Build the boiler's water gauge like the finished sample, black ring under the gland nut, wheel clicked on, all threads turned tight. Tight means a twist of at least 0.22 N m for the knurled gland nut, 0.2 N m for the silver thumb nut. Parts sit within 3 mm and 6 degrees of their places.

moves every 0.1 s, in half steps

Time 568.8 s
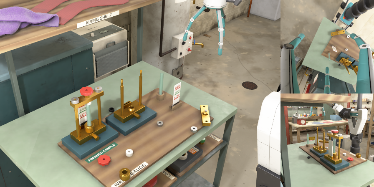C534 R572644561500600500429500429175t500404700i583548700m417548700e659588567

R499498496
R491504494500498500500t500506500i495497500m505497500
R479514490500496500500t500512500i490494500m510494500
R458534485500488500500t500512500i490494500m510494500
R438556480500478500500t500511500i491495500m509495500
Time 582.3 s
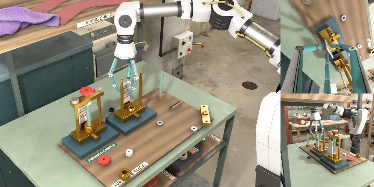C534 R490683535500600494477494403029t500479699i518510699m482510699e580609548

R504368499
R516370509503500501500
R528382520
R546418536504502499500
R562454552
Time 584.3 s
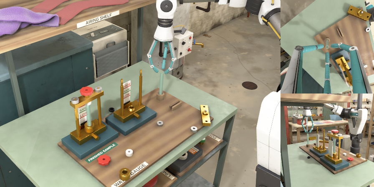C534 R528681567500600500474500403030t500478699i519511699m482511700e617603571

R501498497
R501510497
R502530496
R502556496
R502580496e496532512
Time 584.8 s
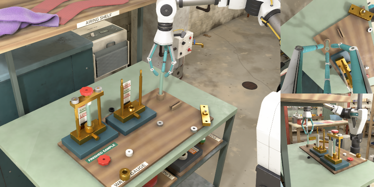C534 R528686567500600500474500403030t500478699i519511699m482511700e617605572

R501596497e495538513
R501604497
R501596497
R501578497
R499552496
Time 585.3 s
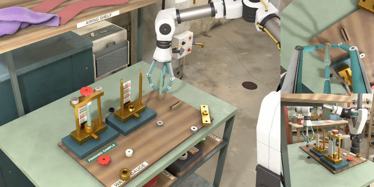C534 R528705568500600500474500403030t500478699i519511699m482511700e615612574

R499530496
hold
R501504497
hold
Rt500502500i498499500m502498500
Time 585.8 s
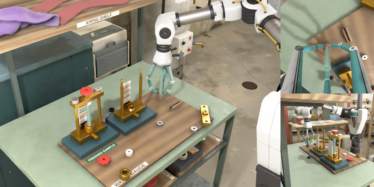C534 R528708567500600500474500403030t500479699i519511699m482511700e615614574

Rt500504500i496497500m504497500
Rm504497500
Rt500504500i496498500m504498500
Rt500504500i496498500m504498500
Rt500504500i496498500m504498500
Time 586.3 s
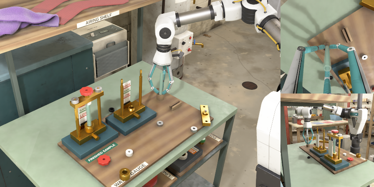C534 R528708567500600500474500403016t500485699i512507699m488507700e615614574

Rt500504500i496498500m504498500
Rt500504500i495497500m501500500
Rt500502499i496498498m504498498
Rt500505498i491495496m510494496
Rt500504498i493496496m509495496
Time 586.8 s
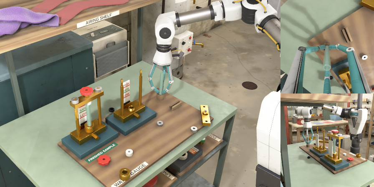C534 R528708567500600500474500403012t500487699i510506699m490506699e615614574

Ri494496497m507496497
Ri494496498
Rt500505498
hold
hold
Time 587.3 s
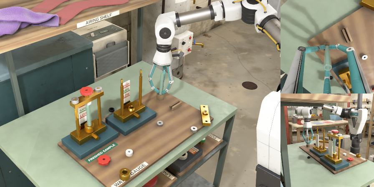C534 R528708567500600500474500403012t500487698i511506699m490506699e615614574

R501478497t500505499i493495497m507496498
R501456497i492495497
R499432496m508496498
R500418490t500506498m508496497
R497402478
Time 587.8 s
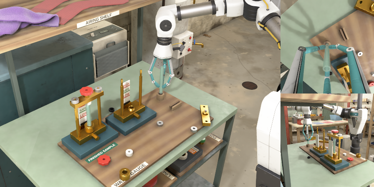C534 R528698567500600500474500403012t500487699i511506699m490506699e616611573

R493388461i492495497m509495497
R489392430i492494497
R482404403e475448466
R479418381501500497500m509495496e466448460
R475426372t500507498i491495496e460450455
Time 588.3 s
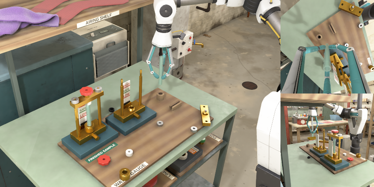C534 R525679552500600500474500403012t500487699i511506699m490505699e613600568

R470428368e452454451
R462428371499500498500e447458447
R449426382
R431424399
R413426433499500498500
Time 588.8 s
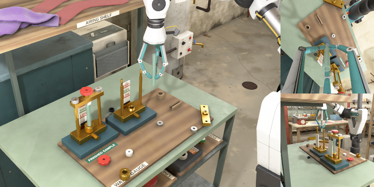C534 R516665529502600500474501403011t500487699i510506699m490505699e602592557

R403434464
R407450488
R419472502
R440514505
R457558505
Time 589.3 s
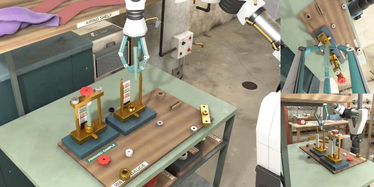C534 R500659527502600499474500403011t500487699i510506699m490505699e586593545

R475602502500500500500
R484624501
R492630498
R494618499
R498596497
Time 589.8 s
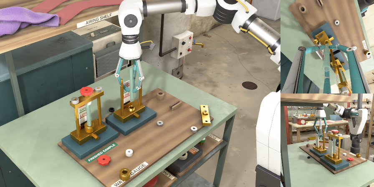C534 R497683528503600499474500403011t500487699i510506699m490505699e582603548

R501570497
R501544497
Ri492494497
hold
hold
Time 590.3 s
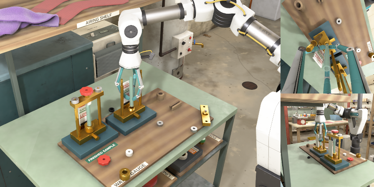C534 R496690528502600499474500403011t500487699i511506699m490505699e581608549

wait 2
R502498496502500503500
R504498495502500506500
R504502495503500508500
R502506496
R499512496501500502500
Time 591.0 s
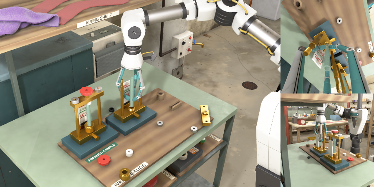C534 R497691528499600500474500403011t500487699i511506699m490505699e583607551

R498514497
R498514497
R501514497
R501514497
R501514497
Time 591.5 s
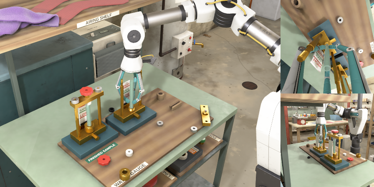C534 R496694528499600500474500403011t500487699i511506699m490505699e583608551

R501510497
R501506497
hold
hold
hold
Rt500504498i495497498m506497498
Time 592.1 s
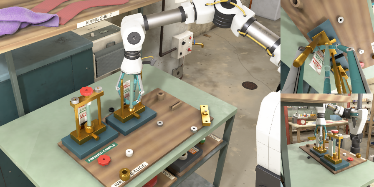C534 R496696528499600500474500403012t500487699i511506699m490505699e582609551

Rt500501500i499499500m501499500
Rt500499500i501500500m499500500
Rt500499500i501501500m499501500
Rt500498500i502501500m498501500
Rt500498500i502501500m498501500
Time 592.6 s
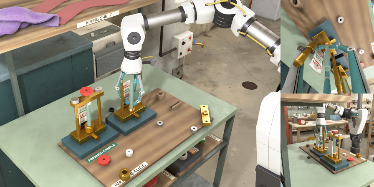C534 R496696528499600500474500403017t500485699i513507699m488507700e582609551

Rt500497500i503502500m497502500
Ri503502500m496502500
Rt500498500m497502500
Ri501501500
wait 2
R501480497t500499501
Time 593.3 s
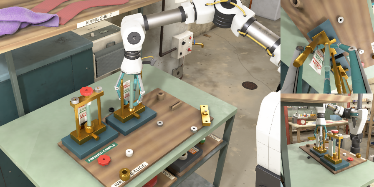C534 R496696528499600500474500403025t500481699i516509699m483509700e582609551

R501464497
R499446496
R501440494e502474489
R499438496e504472488
R501438497
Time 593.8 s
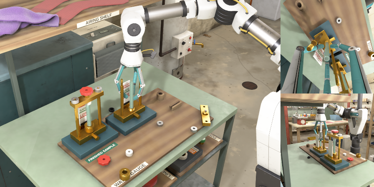C534 R496687528499600500474500403026t500480700i516509699m483509700e583605550

R501438497
R501438497
R501438497
R501438497t500498500i502502500m498502500
R498438501504496502500t500495500i505503500m495503500
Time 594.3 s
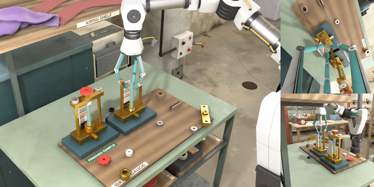C534 R497675528499600500474500403027t500480700i517510699m483510700e584600548

R492438506507492507500
R478442517510486508500m498501500
R464448525512480507500
R455470533512466507500
R455496533513454508500
